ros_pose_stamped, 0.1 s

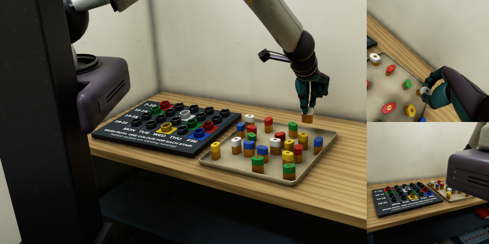R 463 -489 110, 1 0 -100, 95 -32 1, 14, tips 15 32 124, 24 61 125, 7 62 125, -10 40 60, -21 40 55. Camera -842 -457 629, 90 22 -39, 20 -98 -9
pose: {position: {x: 0.4630, y: -0.4890, z: 0.1095}, orientation: {x: 0.813, y: 0.582, z: 0.001, w: 0.003}}
gripper: {position: 0.0144}
thumb: {thumb_x: 0.0150, thumb_y: 0.0319, thumb_z: 0.1239}
index: {index_x: 0.0235, index_y: 0.0608, index_z: 0.1255}
middle: {middle_x: 0.0067, middle_y: 0.0619, middle_z: 0.1249}
ring: {ring_x: -0.0098, ring_y: 0.0399, ring_z: 0.0603}
little: {little_x: -0.0208, little_y: 0.0396, little_z: 0.0546}

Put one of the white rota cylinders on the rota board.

pose: {position: {x: 0.4720, y: -0.4311, z: 0.1296}, orientation: {x: 0.756, y: 0.654, z: 0.001, w: 0.002}}
gripper: {position: 0.0004}
thumb: {thumb_x: 0.0170, thumb_y: 0.0459, thumb_z: 0.1189}
index: {index_x: 0.0225, index_y: 0.0528, index_z: 0.1225}
middle: {middle_x: 0.0058, middle_y: 0.0542, middle_z: 0.1218}
ring: {ring_x: -0.0098, ring_y: 0.0409, ring_z: 0.0573}
little: {little_x: -0.0209, little_y: 0.0396, little_z: 0.0526}
